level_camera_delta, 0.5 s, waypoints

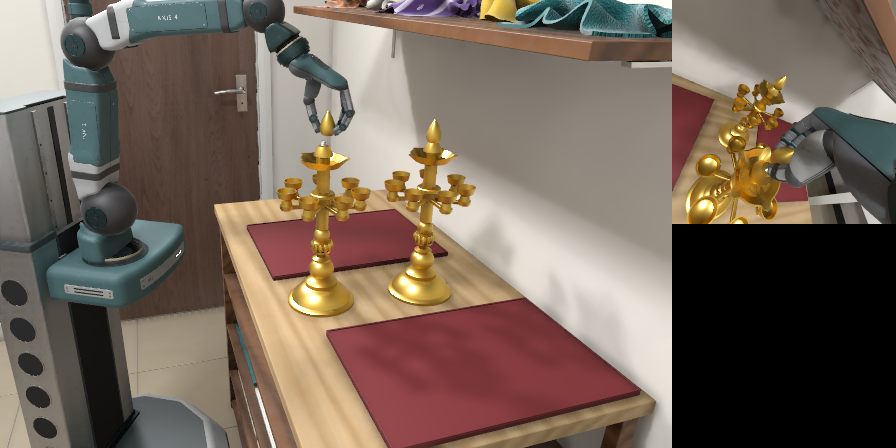R -10 237 1053, 2 100 0, 99 -2 -16, 21, tips 14 29 124, 21 64 125, 4 65 125. Base. Camera 619, 1 39 92, 100 -3 0

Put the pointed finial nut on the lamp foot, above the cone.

R493518498500500501486t500510497i500494498m500495498 B500500500
